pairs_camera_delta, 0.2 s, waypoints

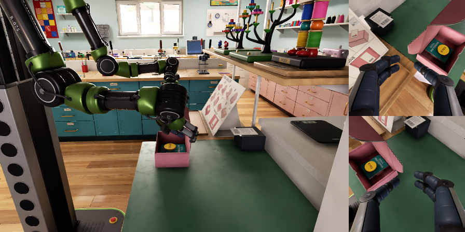R 41 69 743, 47 50 73, 80 11 -59, 30, tips 0 -24 145, 12 23 147, -12 23 147. L 37 -68 1106, 48 85 -21, -79 32 -52, 30, tips 0 24 146, 12 -23 146, -12 -23 147. Base. Camera 514, -1 -94 -35

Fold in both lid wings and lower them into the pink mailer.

R: position x=+8 y=+8 z=+11 rotation rx=+0.4 ry=-2.3 rz=+1.8 grip=-1 thumb thumb_x=+0 thumb_y=+1 thumb_z=+0 index index_x=+0 index_y=+0 index_z=+0 middle middle_x=+0 middle_y=+0 middle_z=+0 | L: position x=+12 y=+11 z=-2 rotation rx=+0.7 ry=+2.9 rz=+2.1 thumb thumb_x=+0 thumb_y=+0 thumb_z=+0 index index_x=+0 index_y=+0 index_z=+0 middle middle_x=+0 middle_y=+0 middle_z=+0 | base forward=+0 left=+0 turn_left=+0.0
